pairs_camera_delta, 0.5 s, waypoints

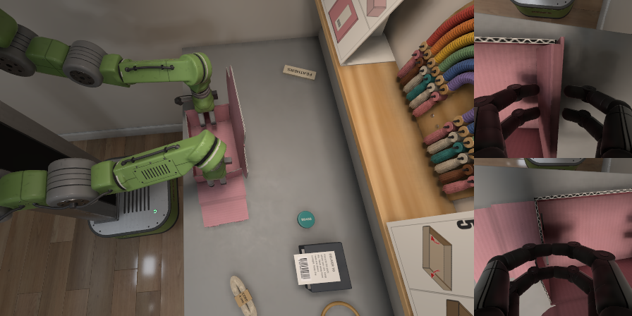R -64 39 775, 2 22 98, -11 -97 22, 0, tips 18 -6 129, 18 4 130, -18 5 130, -18 -5 130. L -109 -158 888, 3 35 94, -18 -92 35, 30, tips 18 21 130, 18 -25 132, -18 -25 132, -18 21 131. Base. Camera 799, -2 -35 -94

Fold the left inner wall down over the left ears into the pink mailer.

R: position x=-1 y=+1 z=+2 rotation rx=-0.3 ry=-3.7 rz=+1.1 thumb thumb_x=+0 thumb_y=+13 thumb_z=-8 index index_x=+0 index_y=-20 index_z=-16 middle middle_x=+0 middle_y=-23 middle_z=-17 ring ring_x=+0 ring_y=+21 ring_z=-16 | L: position x=+1 y=+2 z=+0 rotation rx=-5.8 ry=+1.0 rz=-0.2 grip=-8 thumb thumb_x=+0 thumb_y=-3 thumb_z=-1 index index_x=+0 index_y=+9 index_z=-3 middle middle_x=+0 middle_y=+8 middle_z=-3 ring ring_x=+0 ring_y=-6 ring_z=-2 | base forward=+0 left=+0 turn_left=+0.0
